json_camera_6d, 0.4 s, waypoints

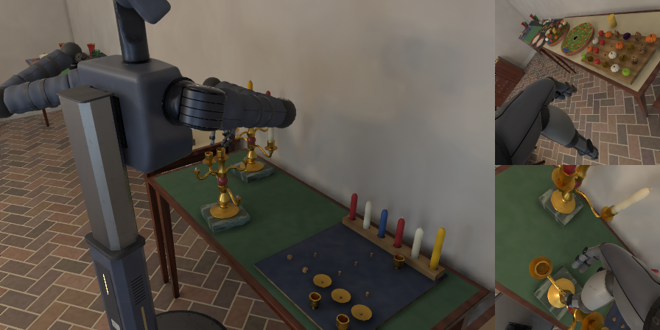R -110 -86 1534, -26 95 17, 71 7 70, 44, tips 14 17 124, 24 77 125, 7 77 125, -10 41 63, -22 40 58. L -631 -277 1616, 3 89 45, 19 44 -88, 96, tips 15 12 123, 21 -106 124, 4 -106 125, -13 -107 122, -28 -104 102. Camera 889, -3 -89 -45
{"right": {"position": [-0.110, -0.086, 1.534], "rotation": [-0.655, -0.299, 0.694, 0.711, 0.069, 0.700], "gripper": 0.044, "thumb": [0.014, 0.017, 0.124], "index": [0.024, 0.077, 0.125], "middle": [0.007, 0.077, 0.125], "ring": [-0.010, 0.041, 0.063], "little": [-0.022, 0.040, 0.058]}, "left": {"position": [-0.631, -0.277, 1.616], "rotation": [0.982, -0.109, 0.154, 0.187, 0.439, -0.879], "gripper": 0.096, "thumb": [0.015, 0.012, 0.123], "index": [0.021, -0.106, 0.124], "middle": [0.004, -0.106, 0.125], "ring": [-0.013, -0.107, 0.122], "little": [-0.028, -0.104, 0.102]}}

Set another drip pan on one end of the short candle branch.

{"right": {"position": [-0.020, -0.086, 1.456], "rotation": [-0.698, -0.355, 0.622, 0.553, 0.285, 0.783], "gripper": 0.045, "thumb": [0.015, 0.017, 0.124], "index": [0.024, 0.077, 0.125], "middle": [0.007, 0.077, 0.125], "ring": [-0.010, 0.041, 0.065], "little": [-0.021, 0.040, 0.059]}, "left": {"position": [-0.630, -0.277, 1.616], "rotation": [0.982, -0.108, 0.155, 0.187, 0.440, -0.878], "gripper": 0.096, "thumb": [0.015, 0.012, 0.123], "index": [0.021, -0.106, 0.124], "middle": [0.004, -0.106, 0.125], "ring": [-0.013, -0.107, 0.122], "little": [-0.028, -0.104, 0.102]}}
